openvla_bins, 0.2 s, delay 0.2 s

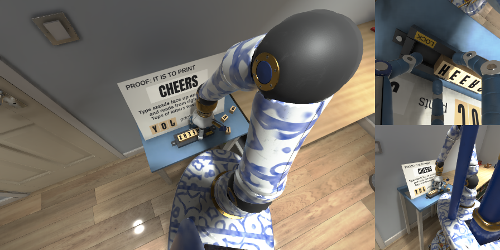R 61 19 717, -2 47 89, -92 34 -20, 52, tips 0 -34 147, 29 17 147, -29 17 147. Base. Head 7 63. Camera 1493, 0 -46 -89

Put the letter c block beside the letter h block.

128 109 104 124 135 133 93 128 128 128 128 128 128 128 128 128 128 128 128 128 128
